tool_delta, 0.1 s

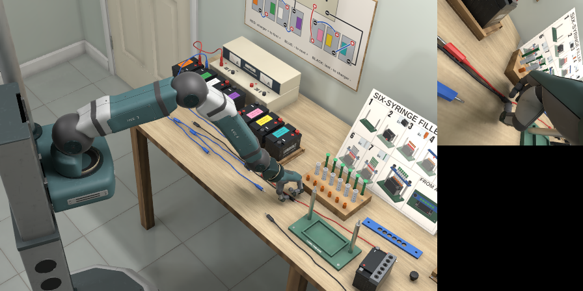R 267 1439 1280, 17 95 -25, 86 -2 51, 7, tips 18 31 106, 18 63 108, 6 43 74. Base. Camera 2226, 1 68 73, 100 -2 0

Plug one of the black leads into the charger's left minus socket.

R504500511500500500494t500505500i500495500m500500500 B500500500
